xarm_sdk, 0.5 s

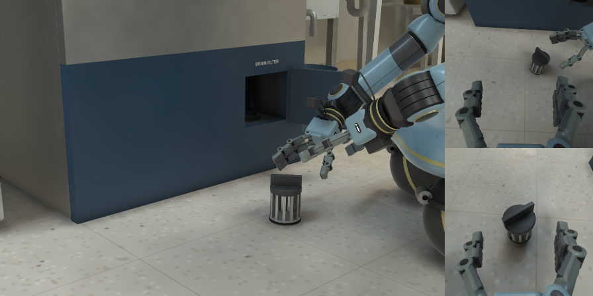R 424 -38 108, 50 63 -60, 79 -62 1, 104. L 389 183 219, 58 -56 -58, -69 -72 0, 104. Camera 495 1320 548, 7 -96 -27, -100 -8 0
right.set_servo_cartesian([424.5, -37.8, 108.1, 179.4, -53.1, 52.5])
right.set_gripper_position(850)
left.set_servo_cartesian([389.1, 182.6, 218.7, -180.0, -54.2, -43.9])
left.set_gripper_position(848)

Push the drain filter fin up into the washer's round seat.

right.set_servo_cartesian([454.5, -1.0, 70.1, 179.4, -53.0, 52.6])
left.set_servo_cartesian([389.2, 182.5, 218.5, -180.0, -54.2, -44.0])
